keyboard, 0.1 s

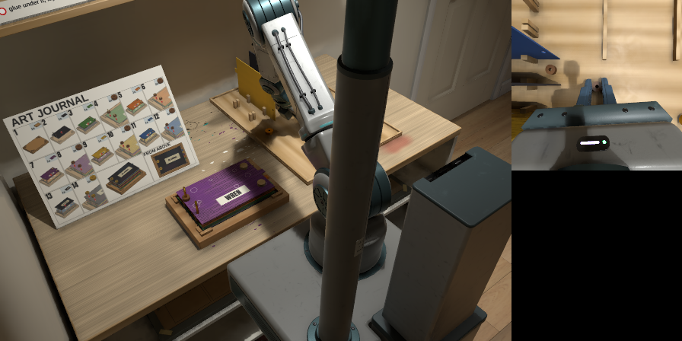R 105 832 1172, 39 87 31, 64 -1 -77, 18. Base. Camera 863, -4 66 75, 100 5 0

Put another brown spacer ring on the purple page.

> a9 r7 s12 x18
